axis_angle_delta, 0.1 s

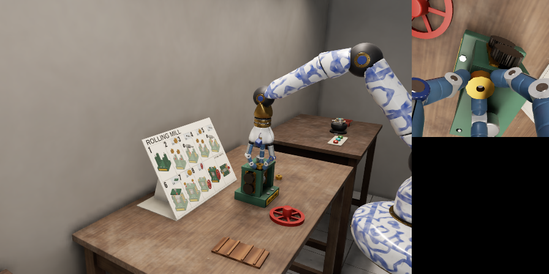R 568 -1 961, 1 -4 -100, 98 -20 2, 22, tips 0 -20 147, 17 10 146, -15 7 147. Base. Camera 100 1064 1402, 53 -80 -28, -83 -56 1

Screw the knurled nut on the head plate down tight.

position: 0.0 0.2 0.0; rotation: 0.01 -0.06 -1.00 26.5; gripper: 0.7; thumb: 0.0 1.8 -0.8; index: -1.9 -1.5 -1.1; middle: 2.1 -0.9 -1.3
base: 0.0 0.0 0.0
